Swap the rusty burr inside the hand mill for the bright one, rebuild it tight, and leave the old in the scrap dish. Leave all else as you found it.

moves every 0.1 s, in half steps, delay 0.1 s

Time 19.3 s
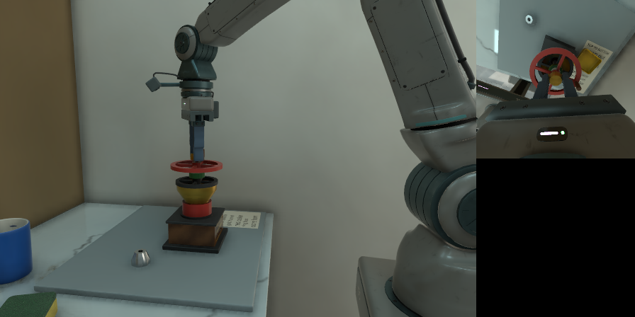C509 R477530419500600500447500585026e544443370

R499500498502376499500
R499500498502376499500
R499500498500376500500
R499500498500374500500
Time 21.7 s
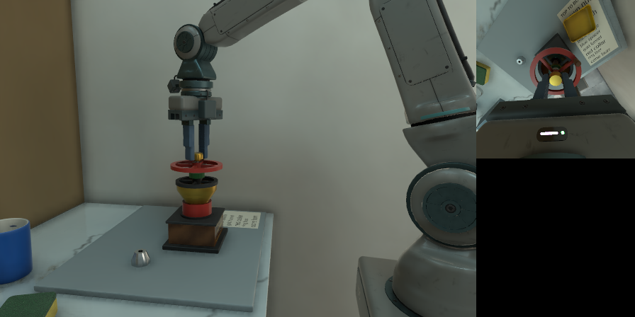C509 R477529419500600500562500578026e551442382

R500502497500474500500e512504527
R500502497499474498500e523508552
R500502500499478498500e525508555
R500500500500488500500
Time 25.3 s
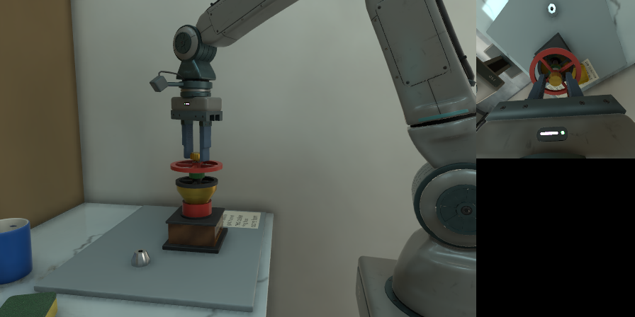C509 R477530419500600501439500579040e547442376

R500500500498624501500
R500500500500624500500
R500500500500610500500
R500500500500574500500
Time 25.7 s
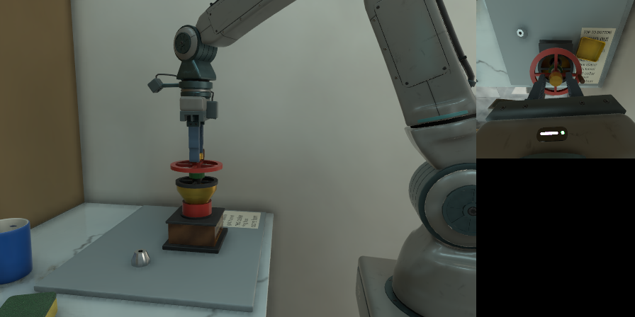C509 R477530419500600500512500599040e546442374

R501500502500544500500
R500500500500530500500
R500502500500526500500e490502485
R500502500500526500500e475506464
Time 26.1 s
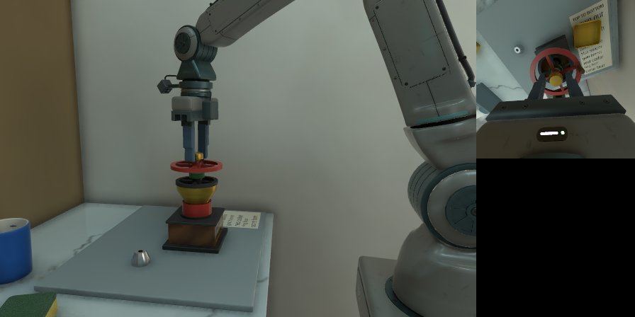C509 R477530419500600500546500589040e545442372

R499500498500524500500e467510449
R499496498503514500500
hold
R503498503500502500500
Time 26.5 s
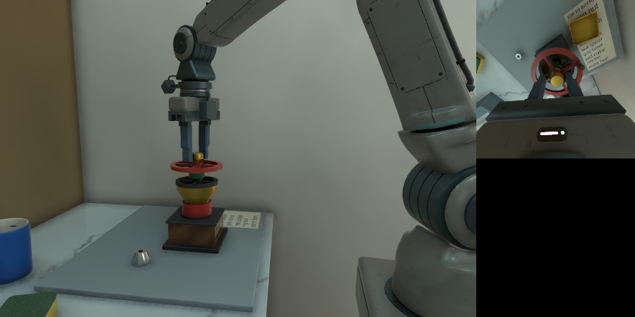C509 R476530419500600501556500583040e541443366

hold
R499502498500500500460
hold
hold
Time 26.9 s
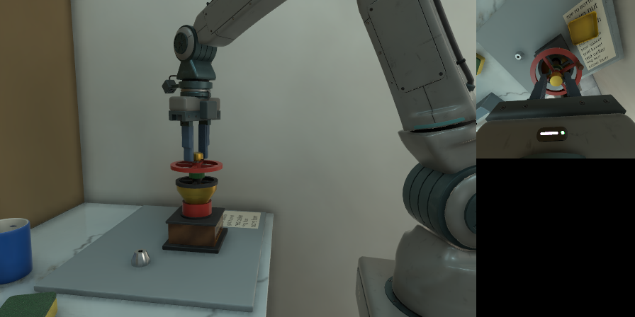C509 R477530419500600500556500583027e541443366

hold
R500500500500494500500
R500500500500466500500
R500500500499432498500
R500500500499402498500
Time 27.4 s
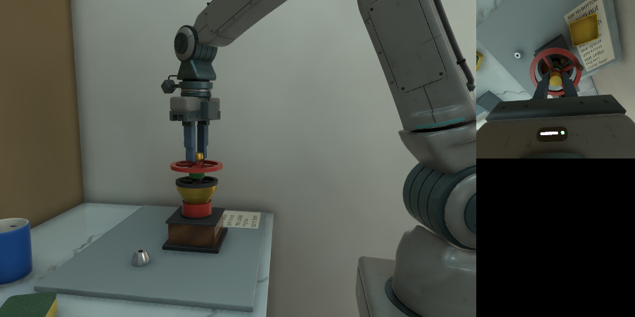C509 R477530419500600500542500591027e541443367

R500500500500386500500
R500500500500378500500
R500500500500376500500
R500500500500376500500
